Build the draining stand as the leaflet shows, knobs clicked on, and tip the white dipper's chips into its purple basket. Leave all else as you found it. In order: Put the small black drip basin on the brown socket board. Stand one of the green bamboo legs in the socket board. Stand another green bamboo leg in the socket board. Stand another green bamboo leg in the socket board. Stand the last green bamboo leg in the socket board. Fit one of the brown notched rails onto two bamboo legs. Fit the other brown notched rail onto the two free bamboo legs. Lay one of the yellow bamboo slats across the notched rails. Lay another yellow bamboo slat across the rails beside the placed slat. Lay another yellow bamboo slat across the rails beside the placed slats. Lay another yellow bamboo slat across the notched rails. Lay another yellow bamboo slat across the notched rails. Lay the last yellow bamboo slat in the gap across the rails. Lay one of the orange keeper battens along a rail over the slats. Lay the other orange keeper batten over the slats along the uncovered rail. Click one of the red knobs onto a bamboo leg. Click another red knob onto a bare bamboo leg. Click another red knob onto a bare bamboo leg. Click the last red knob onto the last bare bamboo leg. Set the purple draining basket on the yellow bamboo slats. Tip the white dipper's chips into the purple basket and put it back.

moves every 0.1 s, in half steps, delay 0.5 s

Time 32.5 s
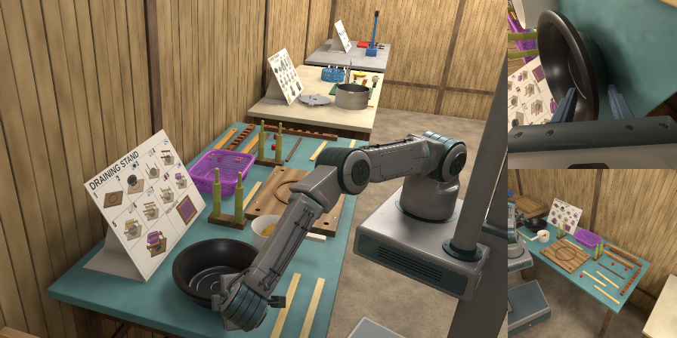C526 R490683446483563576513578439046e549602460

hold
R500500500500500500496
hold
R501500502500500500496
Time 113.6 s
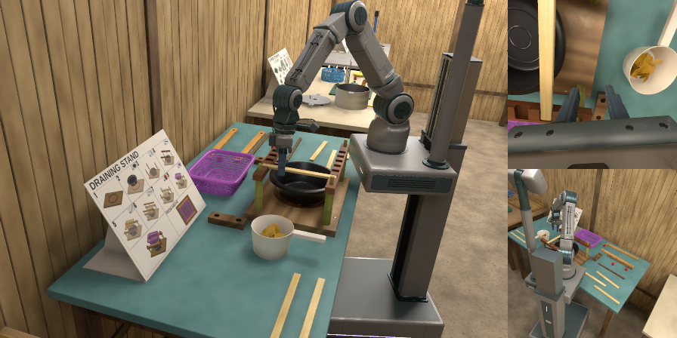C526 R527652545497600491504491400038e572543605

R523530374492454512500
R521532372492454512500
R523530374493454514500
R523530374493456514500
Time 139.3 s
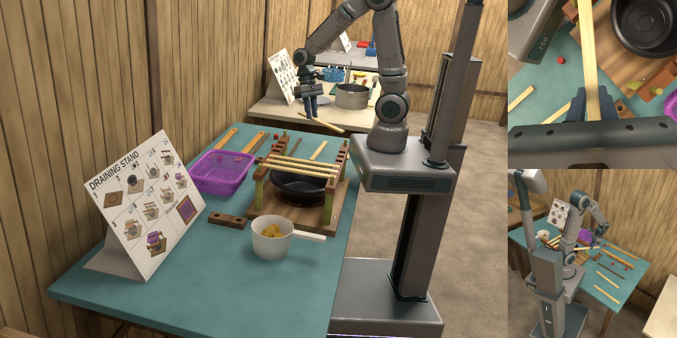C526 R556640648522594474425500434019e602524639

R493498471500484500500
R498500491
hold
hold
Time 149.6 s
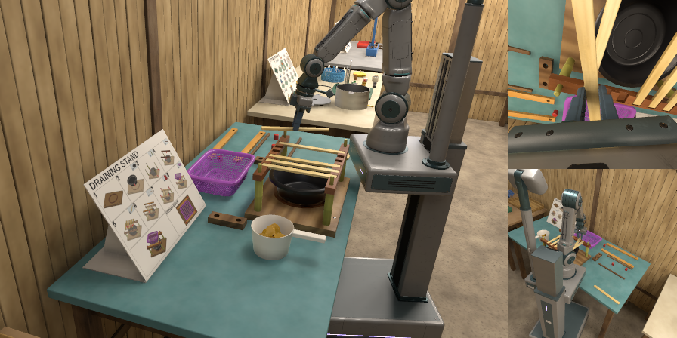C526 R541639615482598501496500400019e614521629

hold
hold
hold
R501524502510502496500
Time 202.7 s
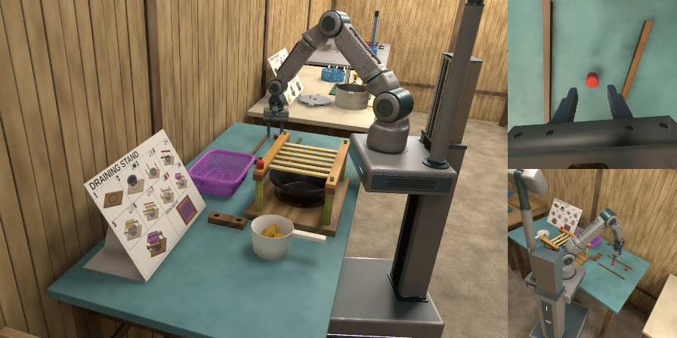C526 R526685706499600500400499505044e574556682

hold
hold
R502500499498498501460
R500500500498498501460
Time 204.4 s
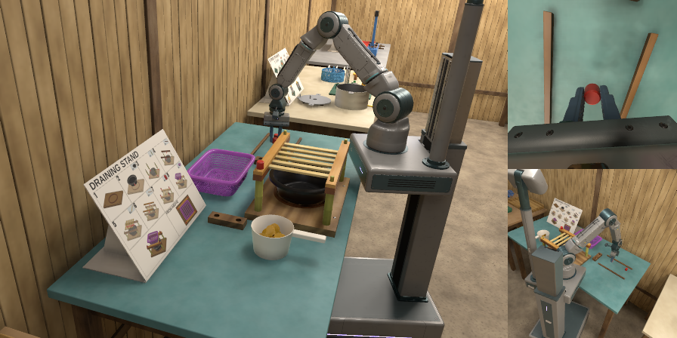C526 R527681698499600500400499504022e576550675

R507430414
R507430414
R507430414
R509434413
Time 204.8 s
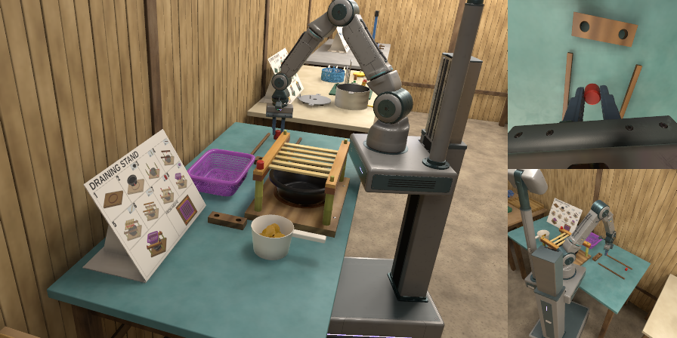C526 R529666681499600500400499504022e583538661

R509444410
R508458408
R505476424
R505490445
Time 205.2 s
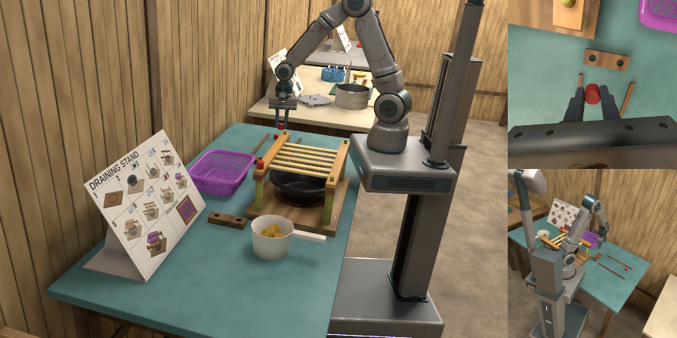C526 R531652663499600500400499504022e592529648

R502498472
hold
hold
hold
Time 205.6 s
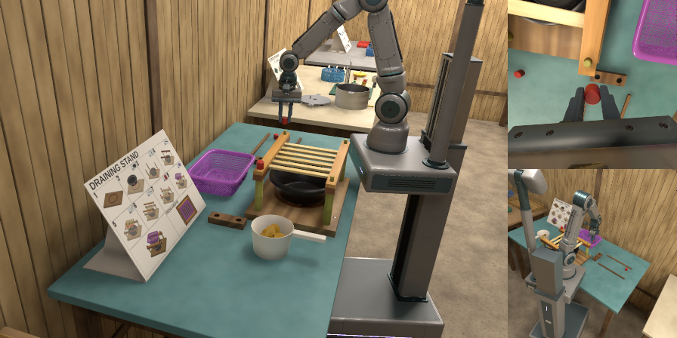C526 R532641644499600500400499504022e600525639

hold
R500514500e491504511
R500526500
R500528503
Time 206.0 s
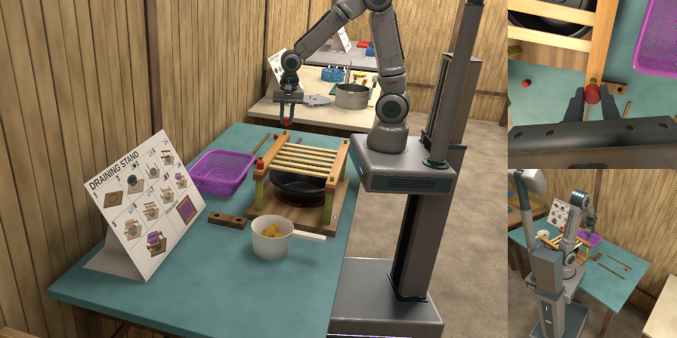C526 R533641639499600500400499504022e600525638

R500522500
R500518500
R500516500
R500520500
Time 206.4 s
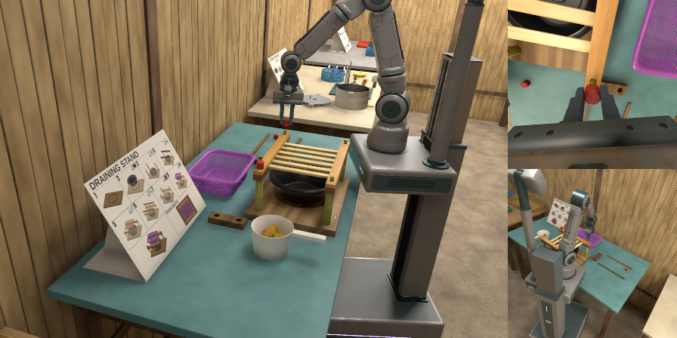C526 R533643639499600500400499504022e599526640

R502524499
R500526500
R500522500
R500520500
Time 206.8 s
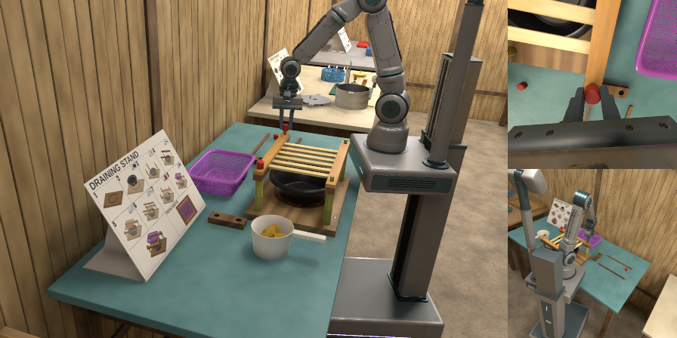C526 R533647639499600500400499504022e596527641

R500518500
R500508500
R501498502
R500492500
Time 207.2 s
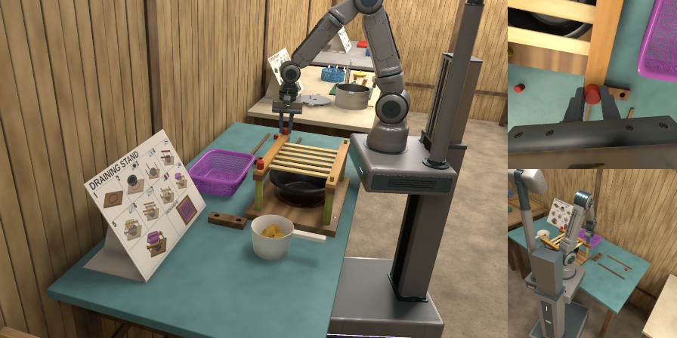C526 R533650639499600500400499504023e593528641

R500490500
R500490500
hold
hold
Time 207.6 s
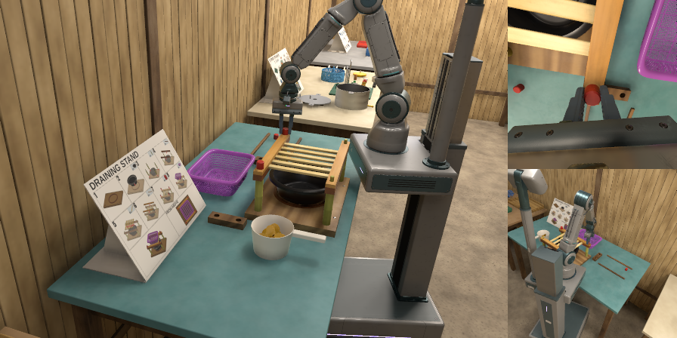C526 R533651639499600500400499504022e593528641

hold
R500502500
R500506500
R500508500
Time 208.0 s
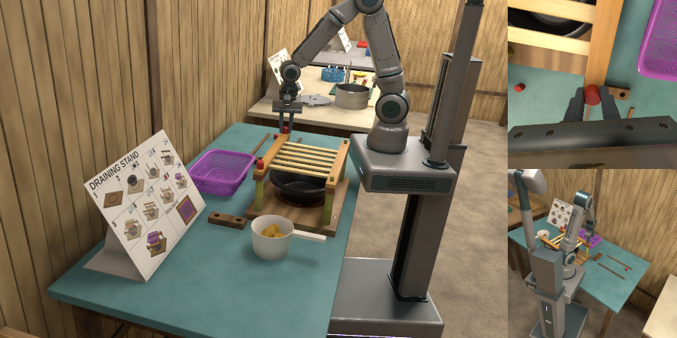C526 R533650639499600500400499504022e594527641

R500508500
hold
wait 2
R500504500500500500515
hold
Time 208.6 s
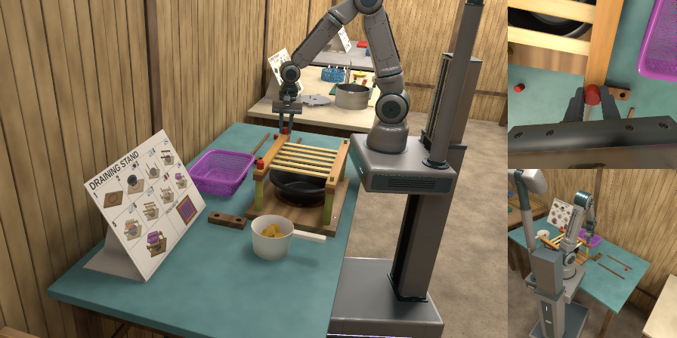C526 R533651639499600500400499504022e593528641

hold
hold
hold
hold
R500476503500500500506
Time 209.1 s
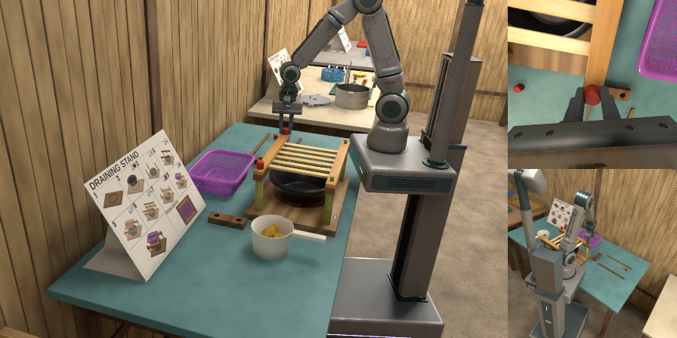C526 R533651639499600500400499504037e593528641

R501454510
R500450540501494502500
R499466572500488500500
R498494598500486500500
R497520606500486500500
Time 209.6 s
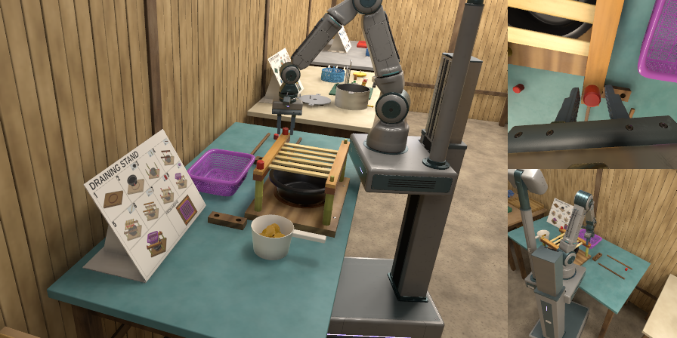C526 R533651639499600500400499504037e594527641

R497536606502484499500e473520558
R497538606502484499500
R500538606500484500500
R500538606500484500500
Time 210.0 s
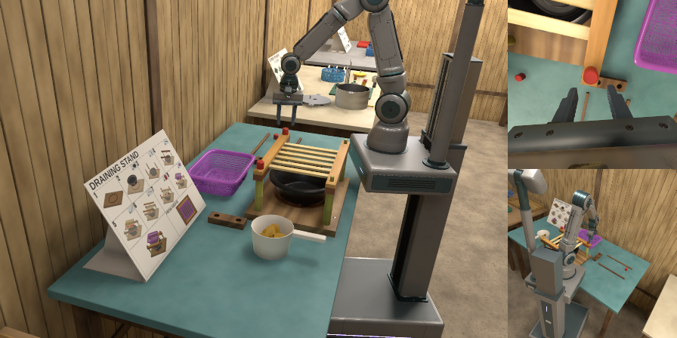C526 R533643649499600500400499499043e598526643

R497540606500484500500
R497540606500484500500
R499538605500484500500
R499538605501484502500
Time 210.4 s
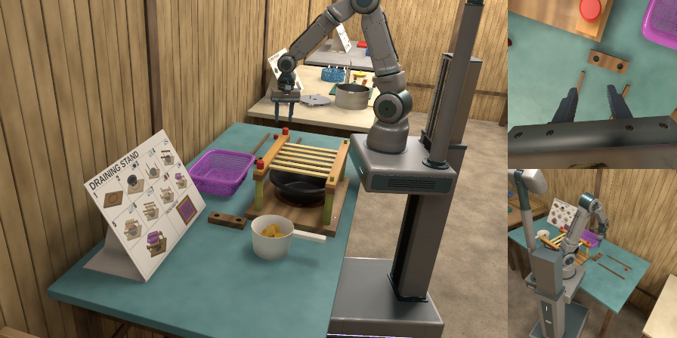C526 R532650671499600500401499488043e593531655

R497538606501484502500
R497538606500484500500e494550572
R499538605500486500500e497554572
R499538605501486502500e497556569
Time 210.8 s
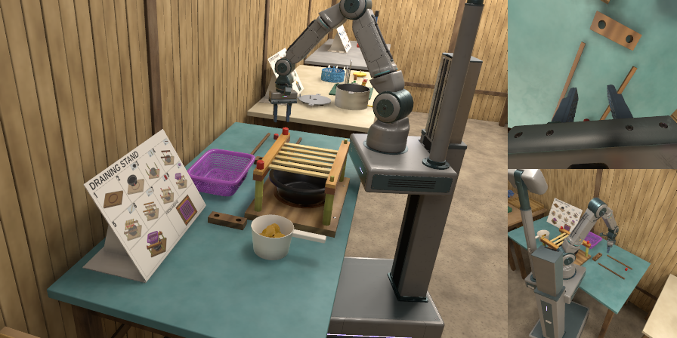C526 R531658693499600499403499477043e589538669

R499538605501484502500e497560564
R499536599502484499500e497560558
R499530578502488499500
R498518552501492502500
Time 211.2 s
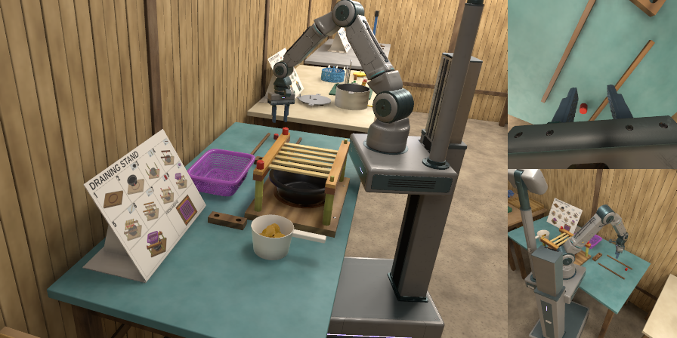C526 R531665715499600499406499466043e587548684

R498508525
hold
hold
hold
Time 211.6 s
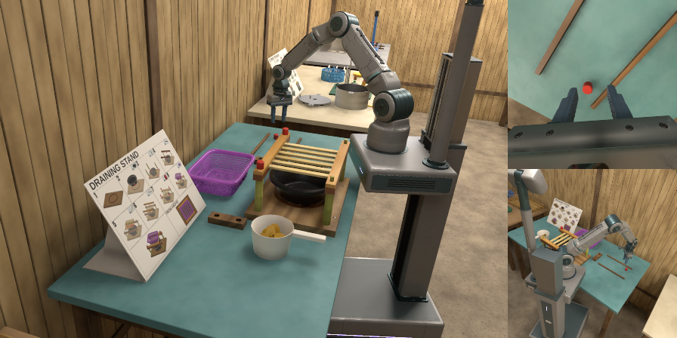C526 R531673735499600499410499456043e586560696

hold
R500516500
R500536500
R499560498
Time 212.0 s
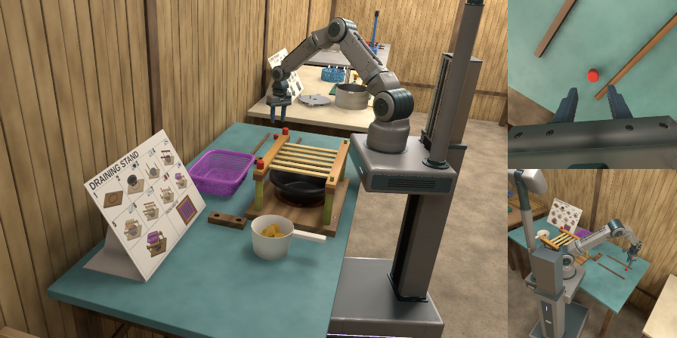C526 R530675740498600500411498454043e586563698

R499572498
R500568500
R500554500
R500538500
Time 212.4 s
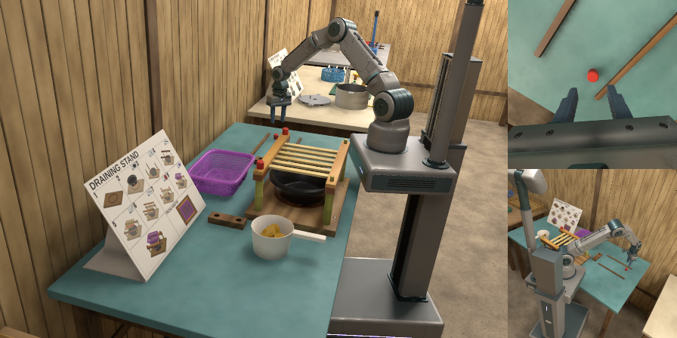C526 R530677740498600500411498454043e586564698

R499526498
R500514500
R500504500
hold
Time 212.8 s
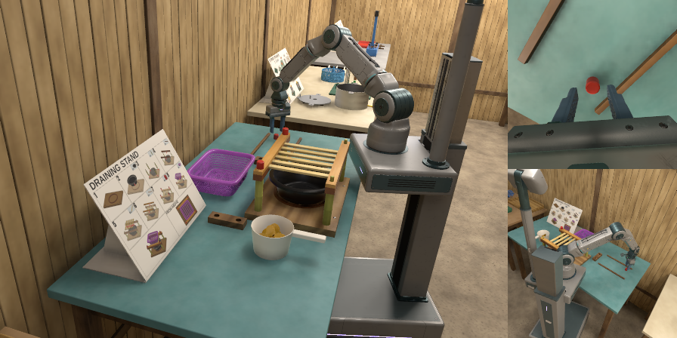C526 R530690740498600500411498454043e582572701

hold
hold
R500500500499500498460
R500500500499500498460
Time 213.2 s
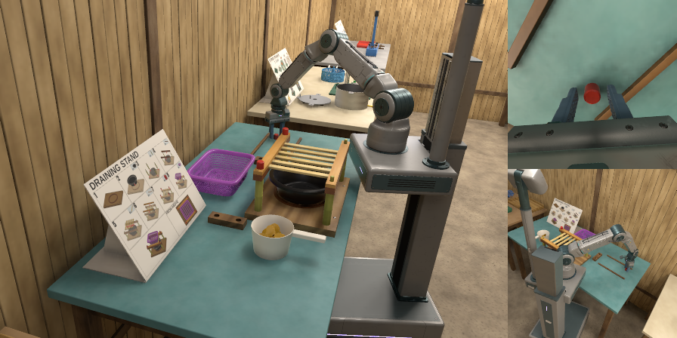C526 R530695740498600500411498454043e581574702

R500500500500500500460
R500500500501500502490
R502496499500500500490
R502478493500500500490
R500454482
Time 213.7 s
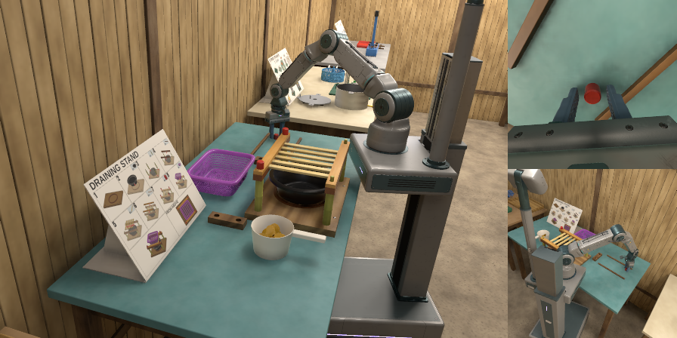C526 R530695740499600499411499454023e581575702

R498434449
R496426416e511422448
R496428392e510416435
R499432384e509420431
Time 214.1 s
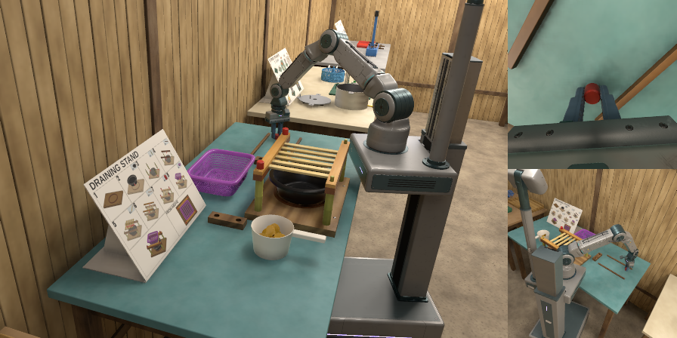C526 R530693740499600500411498454022e581573702

R501436380e509424426
R503438378499500498500e514430424
R505438378e519436422
R507436380e524440421
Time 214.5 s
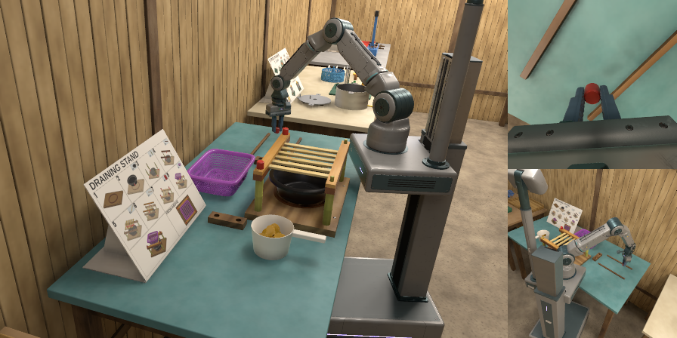C526 R530679725498600500411498454022e583558692

R507436380e529442421
R508438379e532448421
R510438380e536452423
R512438380e542456423
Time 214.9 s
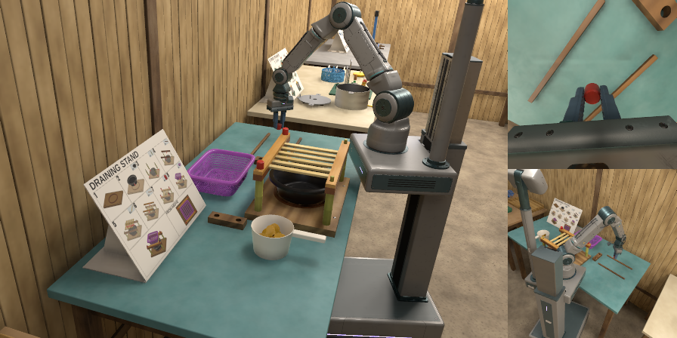C526 R530666700499600500411499454022e586543676

R512438380e546462425
R515440381e549468428
R517450376e544472435
R521464372e538478443
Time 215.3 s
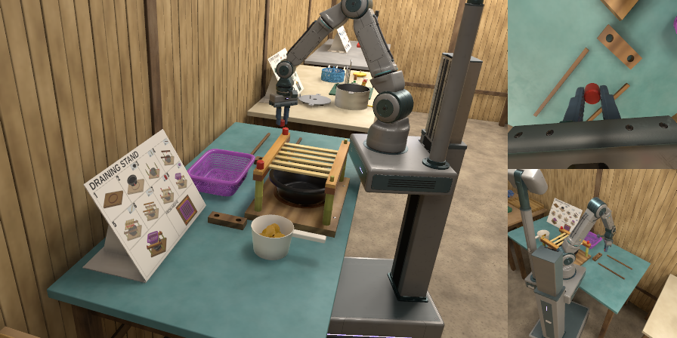C526 R532654676499600500411499454022e593532659

R522482370e527486452
R523494368
R525500367
R527502367
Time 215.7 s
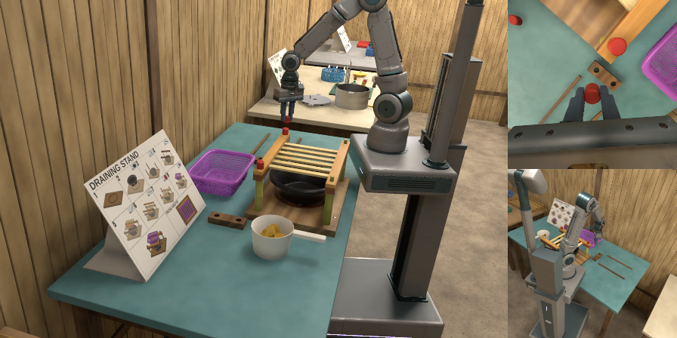C526 R536642651499600500411499454022e602525644

R530502367
R530502367
R532502369
R534502369
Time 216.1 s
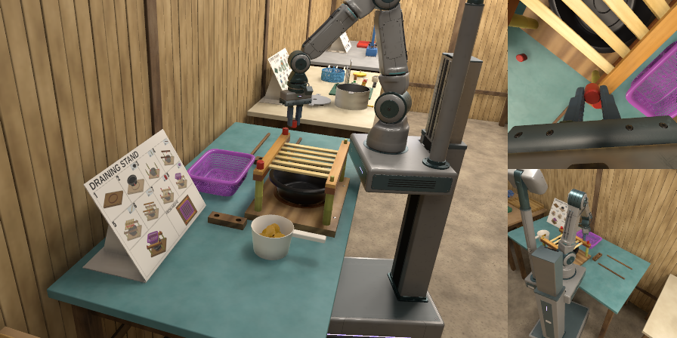C526 R541639624499600500411499454022e607523635

R536502371
R537502369
R537502369500500500500e457516466
R540502372
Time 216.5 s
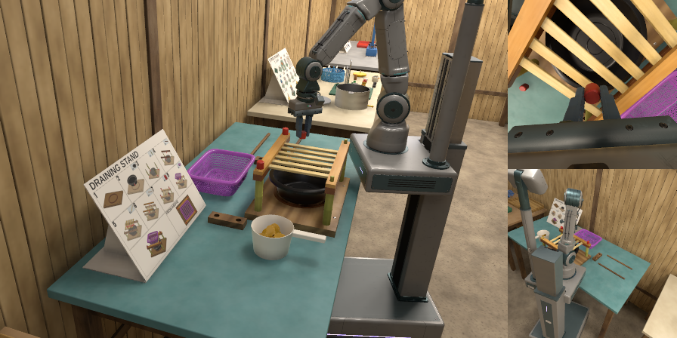C526 R547640597500600500411500454022e605523629

R541502377
R538502385
R530502410
R520502440
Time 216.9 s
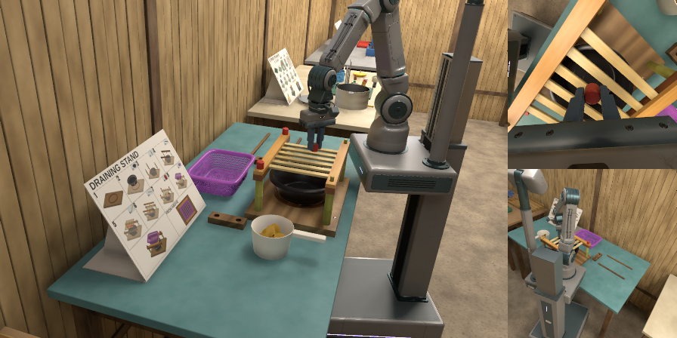C526 R555640570500600500412500453022e599525623

R510500472
hold
hold
hold
